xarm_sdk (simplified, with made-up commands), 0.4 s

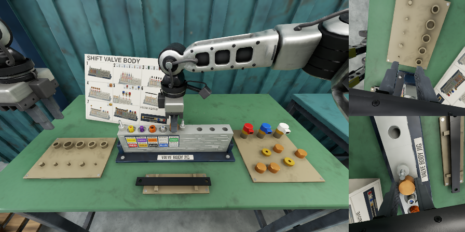R 446 -54 132, 0 0 -100, -99 13 0, 28. L 436 275 200, 1 0 -100, 99 -12 1, 30. Base. Head -8 40. Camera 124 -11 441, 76 -10 -64, -13 -99 0
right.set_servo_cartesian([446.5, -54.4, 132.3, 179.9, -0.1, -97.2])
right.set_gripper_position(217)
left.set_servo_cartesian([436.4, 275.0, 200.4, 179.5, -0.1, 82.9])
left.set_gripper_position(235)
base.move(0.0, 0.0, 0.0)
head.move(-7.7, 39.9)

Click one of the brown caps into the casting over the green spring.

right.set_servo_cartesian([446.4, -54.5, 117.4, 180.0, -0.1, -97.2])
right.set_gripper_position(2)
left.set_servo_cartesian([436.3, 275.3, 200.2, 179.5, -0.1, 82.8])
